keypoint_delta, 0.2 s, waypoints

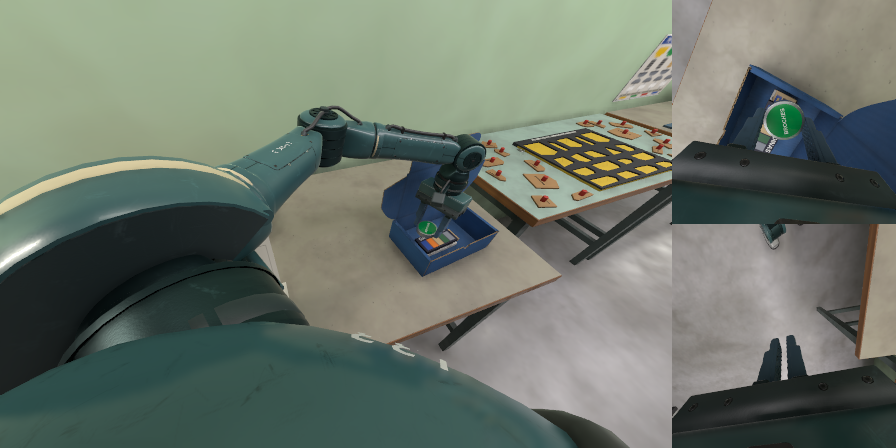R 474 296 -11, 0 100 0, -37 0 93, 9. L 248 440 414, -9 99 -7, -64 0 77, 52. Base. Head 48 46. Camera 559, 0 72 69, 100 0 0

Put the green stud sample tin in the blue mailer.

R500500500502501496498501504 L538520517506500497498500506 B500500500
